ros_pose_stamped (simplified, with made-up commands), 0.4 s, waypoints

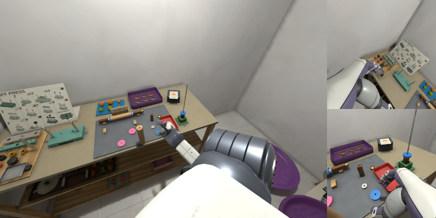R 428 -405 109, 62 15 -77, 23 -97 0, 56, tips 15 13 124, 24 84 126, 6 84 125, -10 40 65, -21 39 59. L 540 297 466, 39 -71 -58, -79 -58 18, 96, tips 15 12 123, 21 -106 124, 4 -106 125, -13 -107 122, -28 -104 102. Base. Head -49 42. Camera 105 -62 724, 49 -56 -67, -75 -66 0
right_pose: {position: {x: 0.4285, y: -0.4046, z: 0.1090}, orientation: {x: -0.934, y: -0.107, z: -0.338, w: 0.039}}
right_gripper: {position: 0.0564}
right_thumb: {thumb_x: 0.0154, thumb_y: 0.0126, thumb_z: 0.1244}
right_index: {index_x: 0.0239, index_y: 0.0842, index_z: 0.1255}
right_middle: {middle_x: 0.0061, middle_y: 0.0837, middle_z: 0.1250}
right_ring: {ring_x: -0.0097, ring_y: 0.0401, ring_z: 0.0655}
right_little: {little_x: -0.0215, little_y: 0.0394, little_z: 0.0593}
left_pose: {position: {x: 0.5403, y: 0.2968, z: 0.4664}, orientation: {x: 0.811, y: -0.363, z: 0.366, w: 0.276}}
left_gripper: {position: 0.0960}
left_thumb: {thumb_x: 0.0150, thumb_y: 0.0120, thumb_z: 0.1231}
left_index: {index_x: 0.0211, index_y: -0.1056, index_z: 0.1242}
left_middle: {middle_x: 0.0040, middle_y: -0.1062, middle_z: 0.1253}
left_ring: {ring_x: -0.0126, ring_y: -0.1069, ring_z: 0.1215}
left_little: {little_x: -0.0281, little_y: -0.1044, little_z: 0.1022}
base: {forward: 0.0000, left: 0.0000, turn_left: 0.000}
head: {pan: -0.851, tilt: 0.740}

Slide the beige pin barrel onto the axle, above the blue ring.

right_pose: {position: {x: 0.4539, y: -0.3199, z: 0.0910}, orientation: {x: -0.913, y: -0.135, z: -0.380, w: 0.055}}
right_gripper: {position: 0.0573}
right_thumb: {thumb_x: 0.0154, thumb_y: 0.0105, thumb_z: 0.1245}
right_index: {index_x: 0.0236, index_y: 0.0832, index_z: 0.1255}
right_middle: {middle_x: 0.0061, middle_y: 0.0827, middle_z: 0.1255}
right_ring: {ring_x: -0.0098, ring_y: 0.0402, ring_z: 0.0665}
right_little: {little_x: -0.0213, little_y: 0.0396, little_z: 0.0595}
left_pose: {position: {x: 0.5402, y: 0.2966, z: 0.4664}, orientation: {x: 0.811, y: -0.363, z: 0.366, w: 0.275}}
